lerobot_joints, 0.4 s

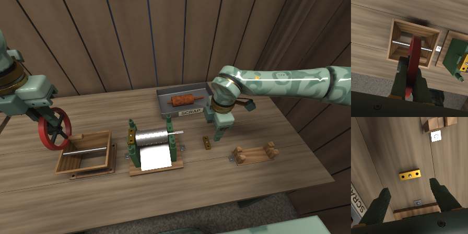R joints 88 45 -98 109 -129 93 127, 443 -195 109, -1 1 -100, -100 -2 0, 70. L joints 115 59 -102 118 134 -108 93, 425 270 267, 0 1 -100, 2 -100 -1, 12. Torso joints 327. Base. Head -8 51. Camera 146 -11 577, 62 -9 -78, -14 -99 0
{"right_j1.pos": 87.9, "right_j2.pos": 45.0, "right_j3.pos": -98.3, "right_j4.pos": 109.4, "right_j5.pos": -128.9, "right_j6.pos": 93.0, "right_j7.pos": 127.2, "right_grip.pos": 64, "left_j1.pos": 114.9, "left_j2.pos": 59.3, "left_j3.pos": -101.7, "left_j4.pos": 117.6, "left_j5.pos": 133.6, "left_j6.pos": -108.4, "left_j7.pos": 93.4, "left_grip.pos": 10, "t1.pos": 326.8, "forward.pos": 0.0, "left.pos": 0.0, "turn_left.pos": 0.0, "pan.pos": -8.3, "tilt.pos": 51.1}

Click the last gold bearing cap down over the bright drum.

{"right_j1.pos": 84.8, "right_j2.pos": 44.4, "right_j3.pos": -98.7, "right_j4.pos": 108.2, "right_j5.pos": -131.1, "right_j6.pos": 90.3, "right_j7.pos": 129.0, "right_grip.pos": 64, "left_j1.pos": 114.9, "left_j2.pos": 59.3, "left_j3.pos": -101.6, "left_j4.pos": 117.5, "left_j5.pos": 133.7, "left_j6.pos": -108.5, "left_j7.pos": 93.4, "left_grip.pos": 0, "t1.pos": 326.9, "forward.pos": 0.2, "left.pos": -0.1, "turn_left.pos": 0.0, "pan.pos": -8.2, "tilt.pos": 51.0}
